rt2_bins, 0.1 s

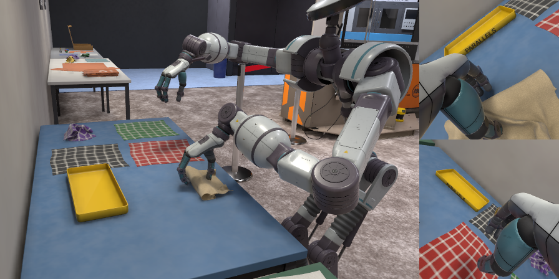R 625 -352 1095, 9 4 -100, 94 34 10, 49, tips 21 23 154, 30 93 155, 6 93 155. L 629 -2 882, 0 -1 -100, -100 2 0, 67, tips 21 -14 154, 30 -102 155, 6 -102 155. Base. Camera 1045 1103 1433, -36 -87 -33, -93 37 4

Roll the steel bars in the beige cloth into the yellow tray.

0 128 128 128 128 128 128 149 128 128 128 128 128 128 128 128 128 127 128 126 128 128 128 111 128 128 128 128 128 128 128 128 128 128 128 128
